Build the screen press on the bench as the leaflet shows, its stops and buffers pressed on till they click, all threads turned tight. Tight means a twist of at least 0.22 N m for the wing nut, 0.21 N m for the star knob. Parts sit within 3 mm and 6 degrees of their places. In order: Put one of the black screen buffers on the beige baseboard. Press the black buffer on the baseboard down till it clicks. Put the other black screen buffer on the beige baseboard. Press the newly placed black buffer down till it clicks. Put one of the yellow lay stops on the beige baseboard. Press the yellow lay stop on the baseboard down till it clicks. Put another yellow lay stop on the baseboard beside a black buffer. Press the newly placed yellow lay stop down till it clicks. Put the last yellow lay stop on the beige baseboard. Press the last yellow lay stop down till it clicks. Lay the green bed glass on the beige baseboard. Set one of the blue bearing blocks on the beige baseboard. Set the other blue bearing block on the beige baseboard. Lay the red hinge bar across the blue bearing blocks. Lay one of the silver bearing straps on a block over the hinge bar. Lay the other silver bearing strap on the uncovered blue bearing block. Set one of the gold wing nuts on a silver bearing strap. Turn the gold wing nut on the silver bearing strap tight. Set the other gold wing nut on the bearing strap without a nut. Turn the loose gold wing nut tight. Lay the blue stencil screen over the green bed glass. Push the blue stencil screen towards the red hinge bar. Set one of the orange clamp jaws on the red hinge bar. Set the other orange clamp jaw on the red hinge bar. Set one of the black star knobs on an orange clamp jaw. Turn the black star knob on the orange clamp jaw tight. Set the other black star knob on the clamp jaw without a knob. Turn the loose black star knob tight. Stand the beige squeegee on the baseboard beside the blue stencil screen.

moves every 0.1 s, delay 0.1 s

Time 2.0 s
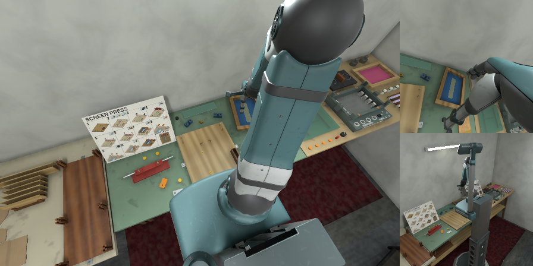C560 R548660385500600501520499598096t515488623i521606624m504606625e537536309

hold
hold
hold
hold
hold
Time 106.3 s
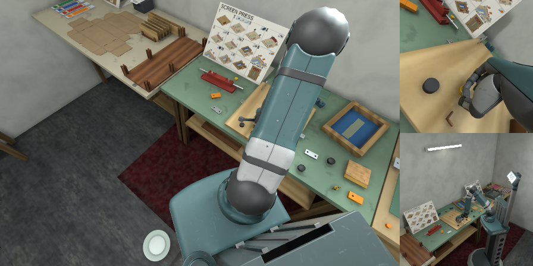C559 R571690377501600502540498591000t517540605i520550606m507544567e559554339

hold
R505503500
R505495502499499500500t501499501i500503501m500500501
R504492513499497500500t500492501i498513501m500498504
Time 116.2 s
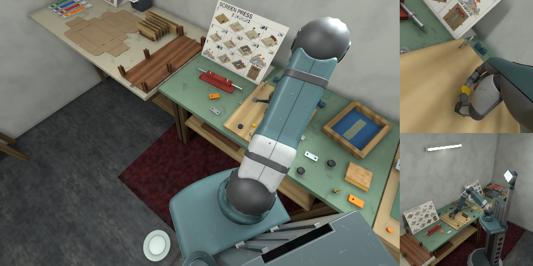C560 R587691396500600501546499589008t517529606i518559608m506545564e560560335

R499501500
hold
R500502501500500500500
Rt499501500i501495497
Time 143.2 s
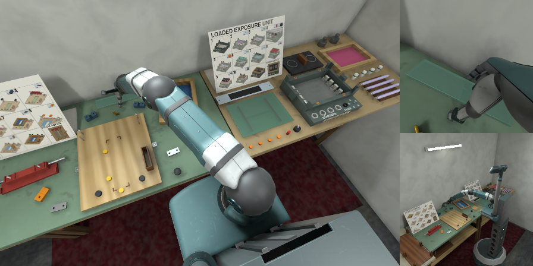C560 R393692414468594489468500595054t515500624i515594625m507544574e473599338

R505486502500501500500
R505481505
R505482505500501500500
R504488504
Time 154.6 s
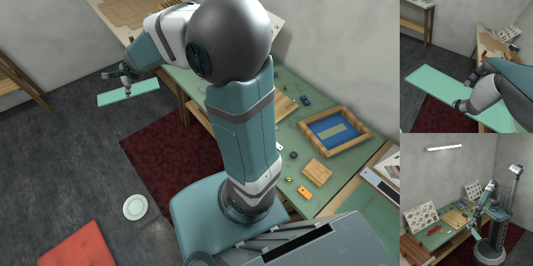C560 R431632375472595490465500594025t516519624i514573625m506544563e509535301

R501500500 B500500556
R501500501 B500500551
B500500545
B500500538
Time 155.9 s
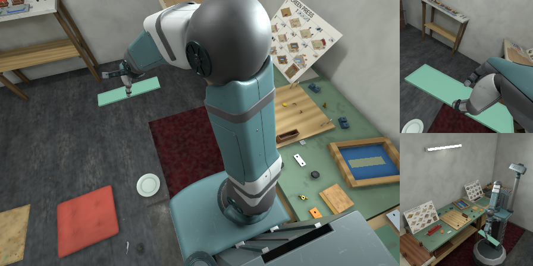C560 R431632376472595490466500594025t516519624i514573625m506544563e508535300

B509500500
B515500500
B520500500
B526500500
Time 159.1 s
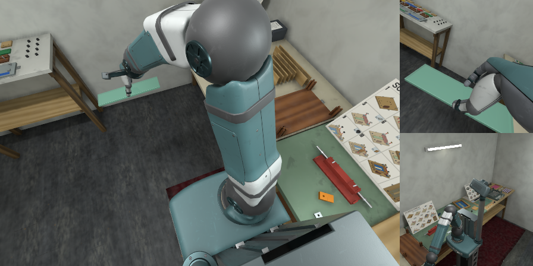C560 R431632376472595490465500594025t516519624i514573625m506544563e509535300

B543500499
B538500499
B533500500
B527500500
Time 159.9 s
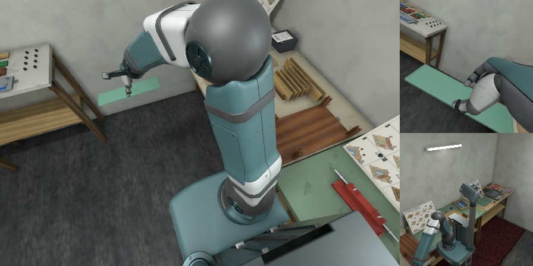C560 R431632376472595490465500594025t516519624i514573625m506544563e509535300

B501500496
B500500488
B500500477
R501501502 B500500467
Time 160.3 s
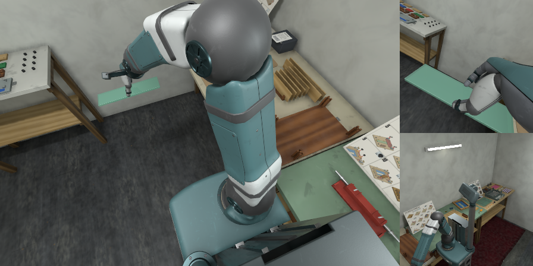C560 R431632376472595490465500594025t516519624i514573625m506544563e508535301

B500500458
R501500500 B500500450
R501500500 B500500442
B500500435
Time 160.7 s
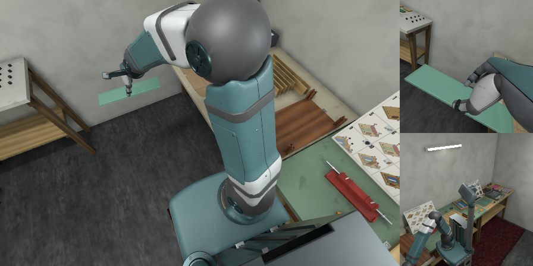C560 R431632376472595490466500594025t516519624i514573625m506544563e509535300

B500500429
R501500500500500500500 B500500424
B500500419
R501500501 B500500417
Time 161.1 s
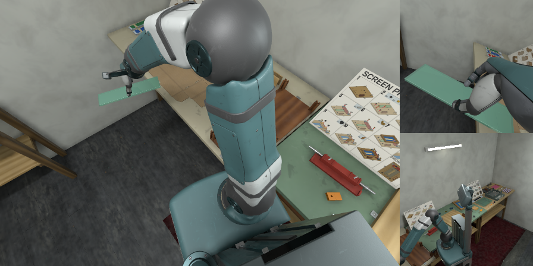C560 R432632376472595490466500594025t516519624i514573625m506544563e509535300

B500500416
R501500500 B500500415
B500500415
B500500418
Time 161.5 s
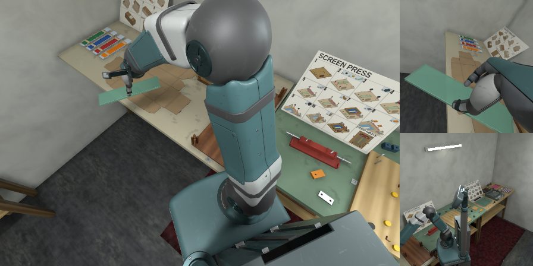C560 R432632376472595490466500594025t516519624i514573625m506544563e509535300

B500500421
B500500426
B500500432
B500500439
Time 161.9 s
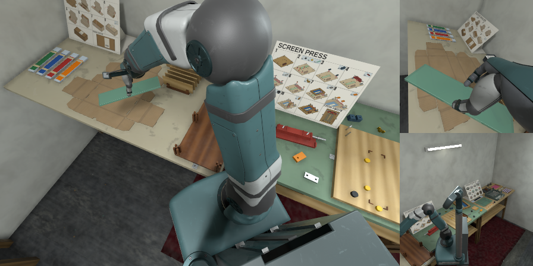C560 R432632376472595490466500594025t516519624i514573625m506544563e509535300

R500500500 B500500446
B500500454
R500500499 B500500462
B500500472
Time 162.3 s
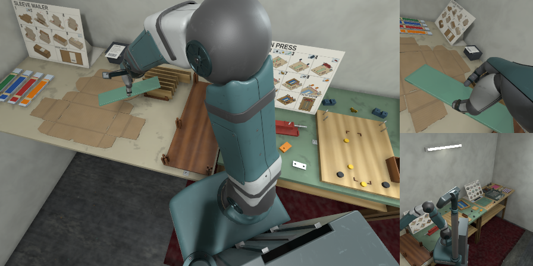C560 R431632376472595490466500594025t516519624i514573625m506544563e509535300

B500500482
R499500499
hold
hold
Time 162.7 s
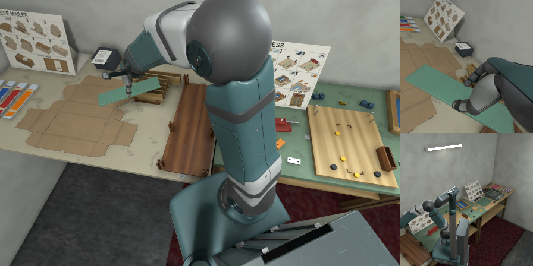C560 R431632376472595490466500594025t516519624i514573625m506544563e508535300

hold
hold
R511496507500503500500
R524492515500506500500
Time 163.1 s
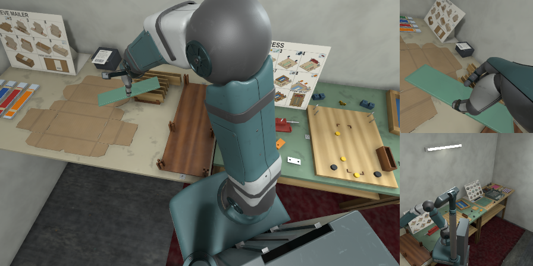C560 R431632376472595490466500594025t516519624i514573625m506544563e509535300

R539493522500510501500
R548498525500512501500
R552502526500513501500
R554504525500513500500
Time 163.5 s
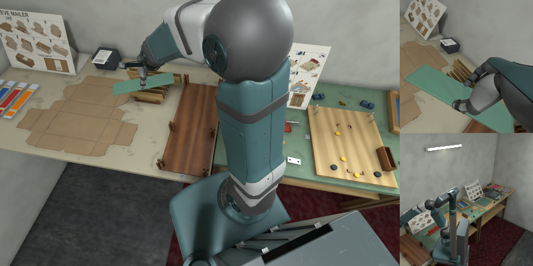C560 R447629385469595494480500598025t516519624i514573625m506544563e514534299

R556505524500514501500
R558506522500514501500
R560507519500514500500
R560508517500514500500
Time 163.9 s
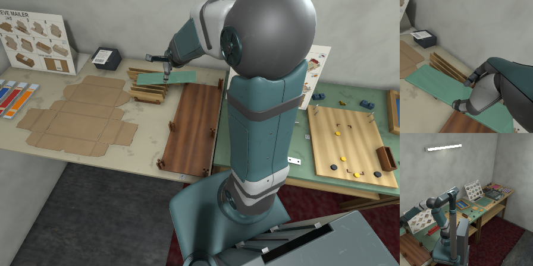C560 R469632394467594500499500600025t516519624i514573625m506544563e519533300

R560509514500514500500
R560509513500514501500
R561509511501514501500
R561509509501514500500
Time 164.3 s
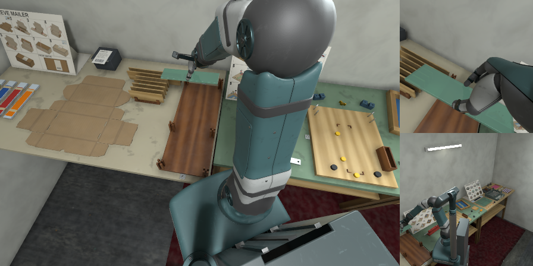C560 R493635400467594506519500598025t516519624i514573625m506544563e524533300

R561510506500514500500
R561510504500514500500
R562511503500515501500
R562511501501515501500
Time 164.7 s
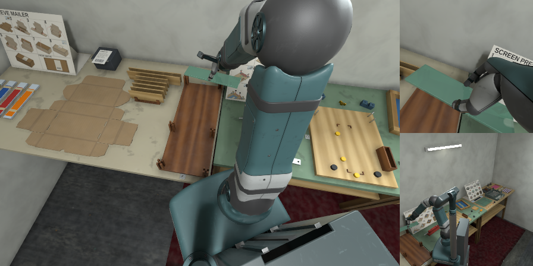C560 R517639403468594513538500592025t516519624i514573625m506544563e528533302

R561511499501514500500
R561511497501514500500
R562512495500514500500
R562512493500515500500
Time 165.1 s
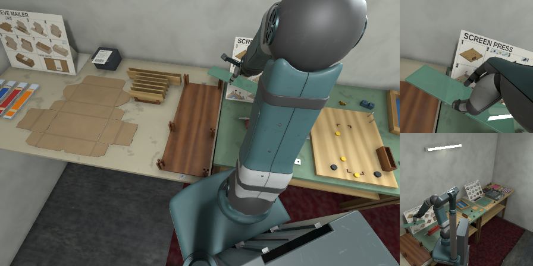C560 R541643402470593521556500583025t516519624i514573625m506544563e534534304

R561512492501515500500
R560512490501514500500
R560513488500514500500
R560513487501514500500
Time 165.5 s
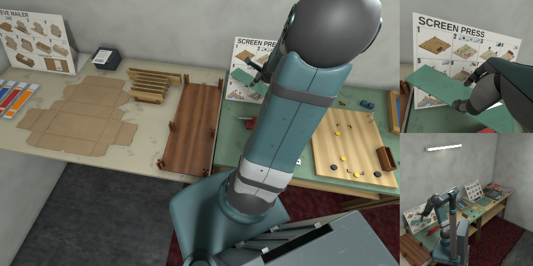C560 R564648399474593527572500570025t516519624i514573625m506544563e540535307

R559513485501514500500
R558512483501514500500
R558512482501514500500
R558513480501514500500
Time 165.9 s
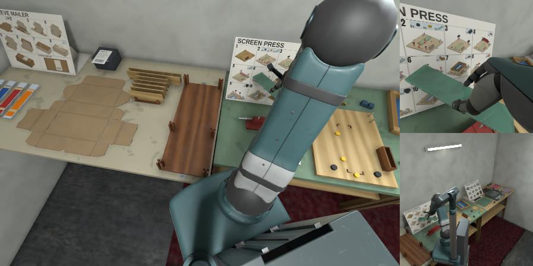C560 R588653394479592533584500554025t516519624i514573625m506544563e548538310

R557514478500513500500
R556513476500513500500
R555513474501513500500
R554513473501513500500
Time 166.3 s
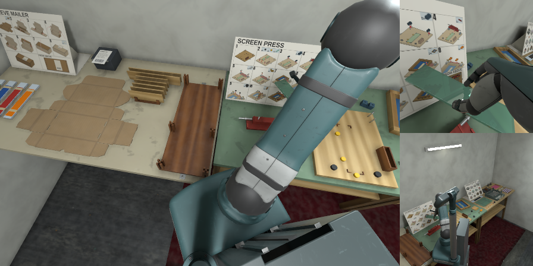C560 R610658386484592537593501538025t516519624i514573625m506544563e558541311

R553514471501513500500
R552513469501513500500
R551514467501512500500
R549514466501512499500
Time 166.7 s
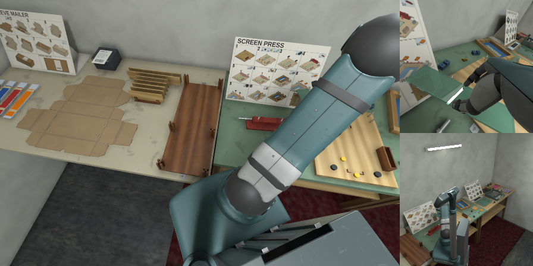C560 R631663375491591541598501520025t516519624i514573625m506544563e568546310

R548515464501512499500
R546515462501512500500
R545515461501512500500
R543516460500511500500
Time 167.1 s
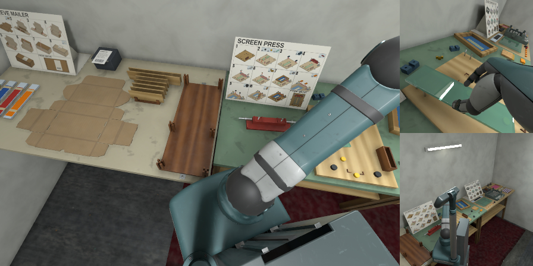C560 R650669361498590543600501503025t516519624i514573625m506544563e578551307

R540517459500511499500
R536518460501510499500
R528518468501508499500
R519517477500506500500
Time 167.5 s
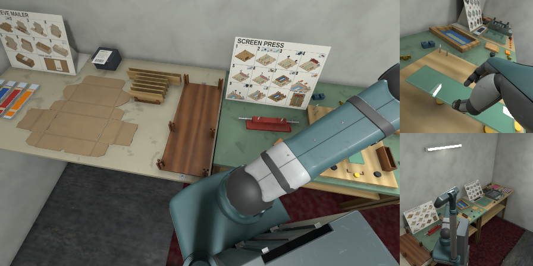C560 R666676345504590544599501489025t516519624i514573625m506544563e588558303

R510510488
R504504494
hold
hold
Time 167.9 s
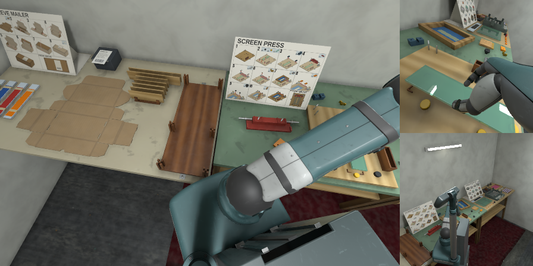C560 R670680341506590543599501485025t516519624i514573625m506544563e592561301

hold
hold
R499500500
hold
R499500500
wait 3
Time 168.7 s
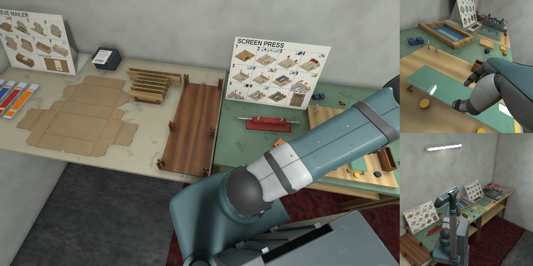C560 R670680341506590543599501485025t516519624i514573625m506544563e592561301

R499502499500500499500
R499505498501500498500
R499509498
R500510499
R500510500
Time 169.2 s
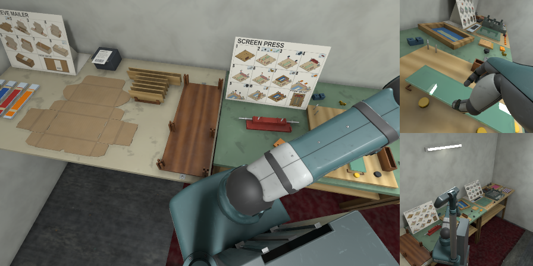C560 R670681340507590544599499485025t516519624i514573625m506544563e593563301

R500509500
R499506500
hold
hold
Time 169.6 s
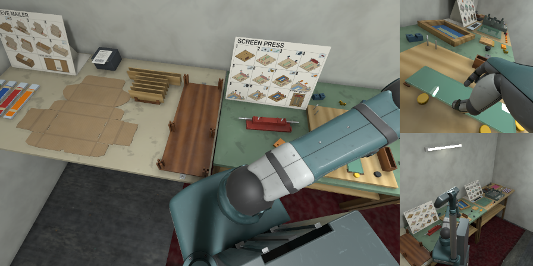C560 R669685340507590544599499485025t516519624i514573625m506544563e595565302

R500502499
R501503499
R501503500
R500501500
